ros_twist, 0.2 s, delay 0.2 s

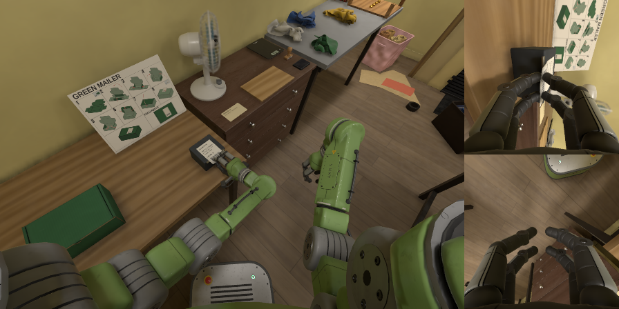R 434 -333 130, 0 0 -100, 18 98 0, 12, tips 19 -15 146, 18 14 146, -18 14 147, -18 -14 146. L 564 21 80, 72 61 -34, 26 22 94, 0, tips 18 8 147, 18 -7 147, -18 -7 147, -18 7 147. Base. Camera 103 -6 817, 55 -3 -84, -6 -100 0

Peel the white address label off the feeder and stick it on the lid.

right_twist: {linear: {x: 0.000, y: 0.000, z: 0.000}, angular: {x: 0.00, y: 0.00, z: 0.00}}
right_gripper: {position: 0.013}
right_thumb: {thumb_x: 0.000, thumb_y: 0.000, thumb_z: 0.000}
right_index: {index_x: 0.000, index_y: 0.000, index_z: 0.000}
right_middle: {middle_x: 0.000, middle_y: 0.000, middle_z: 0.000}
right_ring: {ring_x: 0.000, ring_y: 0.000, ring_z: 0.000}
left_twist: {linear: {x: -0.004, y: -0.002, z: 0.008}, angular: {x: 0.00, y: 0.00, z: 0.00}}
left_gripper: {position: 0.000}
left_thumb: {thumb_x: 0.000, thumb_y: -0.037, thumb_z: -0.028}
left_index: {index_x: 0.000, index_y: 0.045, index_z: -0.047}
left_middle: {middle_x: 0.000, middle_y: 0.048, middle_z: -0.045}
left_ring: {ring_x: 0.000, ring_y: -0.044, ring_z: -0.047}
cmd_vel: {linear: {x: 0.000, y: 0.000}, angular: {z: 0.00}}
